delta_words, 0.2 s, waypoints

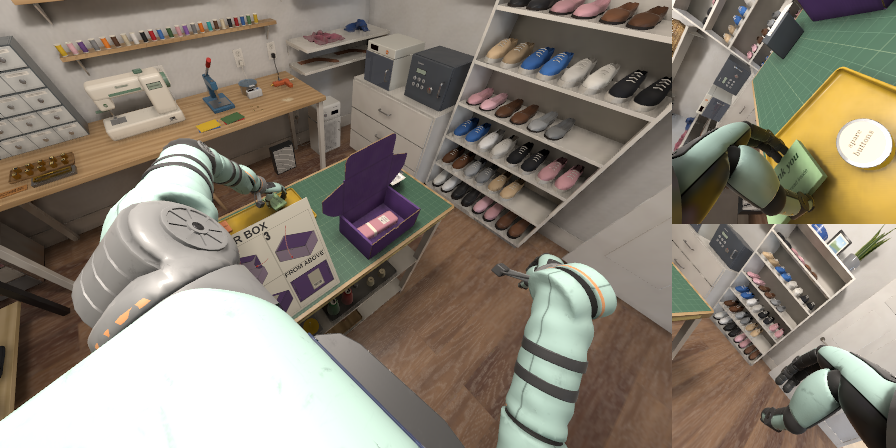R 422 485 232, 15 98 14, 72 -20 66, 30, tips 12 18 104, 18 60 105, 3 60 105. L -230 672 640, -9 99 8, -69 0 -72, 50, tips 13 -7 104, 18 -69 105, 4 -70 105. Base. Head 41 52. Camera 712, 0 79 62, 100 0 0

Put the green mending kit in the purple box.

R right 0 ccw 1 open 1t500500500i500501501m501499500 L right 6 up 72 near 16 ccw 14 close 15t501485499i500511499m500507499 B500500499
